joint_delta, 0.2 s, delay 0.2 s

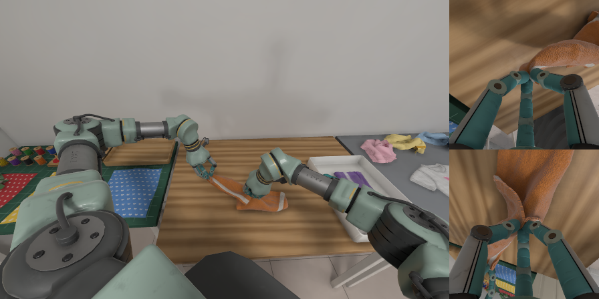R joints 77 -10 -94 71 -127 77 46, 484 223 879, 11 31 -94, -95 -23 -19, 1, tips 0 -15 147, 5 2 149, -5 1 149. L joints 75 77 -88 103 -109 78 -43, 437 417 895, 11 -23 -97, 69 -68 24, 4, tips 0 19 147, 4 2 148, -6 1 148. Torso joints 393. Base. Head 37 39. Camera 94 56 1438, 62 47 -63, 61 -80 0

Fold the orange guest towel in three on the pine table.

R509508502514503512510520t500520489i473485479m527486479 L511493503502496516494516t500483491i473511480m528512480 B500500500 E500500
